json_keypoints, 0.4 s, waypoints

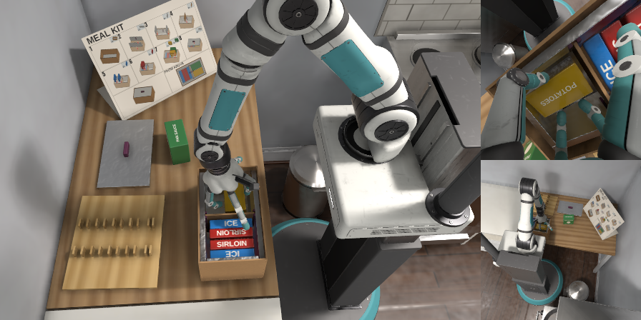R 381 -6 122, -21 0 -98, 98 2 -21, 68, tips 0 -44 147, 110 -36 131, 23 34 146, -23 34 146, -105 -34 136. Base. Camera 421 544 1112, -6 -56 -83, -100 6 3
{"arm": {"points": [405.7, -5.1, 239.3, 337.6, -6.3, 131.1, 423.7, -4.8, 112.7], "thumb": [0.0, -44.0, 147.0], "index": [109.8, -35.6, 131.3], "middle": [23.3, 33.8, 146.2], "ring": [-23.0, 34.0, 146.1], "little": [-105.4, -34.3, 135.8]}, "base": [0.0, 0.0, 0.000]}

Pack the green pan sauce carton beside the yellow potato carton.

{"arm": {"points": [398.9, -5.4, 279.6, 337.7, -6.2, 167.4, 424.6, -4.5, 154.4], "thumb": [0.0, -43.0, 146.0], "index": [111.8, -36.6, 130.3], "middle": [24.3, 34.8, 146.2], "ring": [-23.8, 34.7, 146.1], "little": [-110.8, -35.5, 131.5]}, "base": [-0.1, 0.1, 0.000]}
